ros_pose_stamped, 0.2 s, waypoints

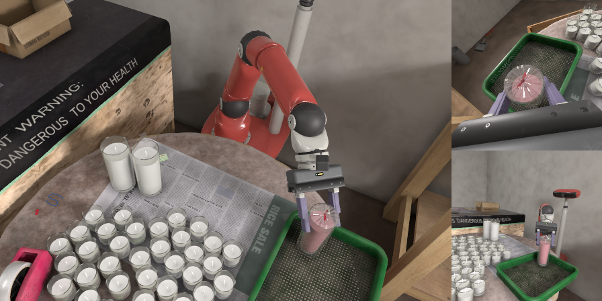R 594 421 114, 60 48 -64, 62 -78 0, 59. Camera 1047 357 754, -63 -24 -74, -43 90 7
pose: {position: {x: 0.5938, y: 0.4212, z: 0.1142}, orientation: {x: -0.855, y: -0.297, z: -0.401, w: 0.140}}
gripper: {position: 0.0590}

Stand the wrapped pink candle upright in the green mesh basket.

pose: {position: {x: 0.5941, y: 0.4208, z: 0.1130}, orientation: {x: -0.855, y: -0.297, z: -0.401, w: 0.140}}
gripper: {position: 0.0840}
